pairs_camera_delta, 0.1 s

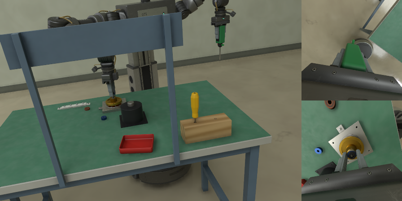R -206 -40 1364, 10 91 40, 16 -41 90, 28. L 435 -403 1586, 10 91 40, -86 28 -42, 42. Base. Camera 575, -10 -91 -41

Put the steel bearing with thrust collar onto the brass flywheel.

R: position x=+1 y=+5 z=+2 rotation rx=-2.9 ry=-25.9 rz=-11.5 grip=-9 | L: position x=+0 y=+0 z=-2 rotation rx=+0.1 ry=+0.0 rz=+0.0 grip=-12 | base forward=+0 left=+0 turn_left=+0.0
